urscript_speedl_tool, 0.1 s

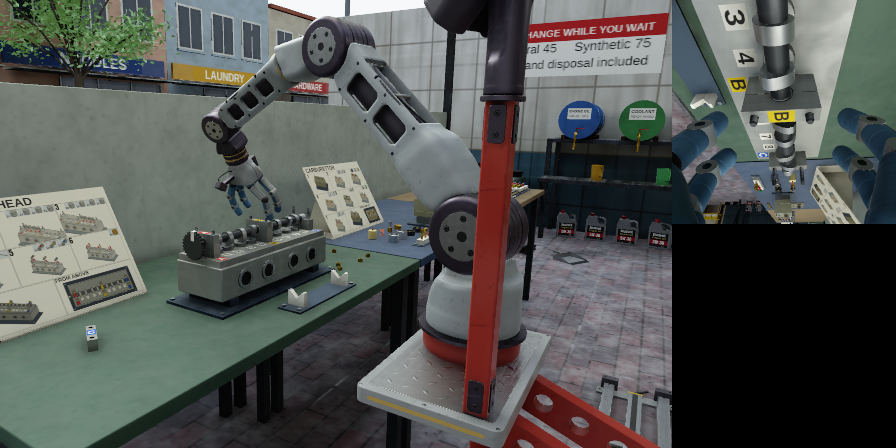R -204 230 1304, 26 89 38, -83 0 56, 92, tips 18 -54 147, 18 53 147, -18 52 147, -18 -52 147. Base. Camera 441, 0 20 98, 100 -2 0

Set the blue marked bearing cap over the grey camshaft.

speedl(in_tool([0.218, 0.009, -0.143, 0.05, 0.23, 0.20]), a=5)
rq_move(72)
set_thumb([0.000, 0.000, 0.000])
set_index([0.000, 0.000, 0.000])
set_middle([0.000, 0.000, 0.000])
set_ring([0.000, 0.000, 0.000])
set_base([0.000, 0.000, 0.00])
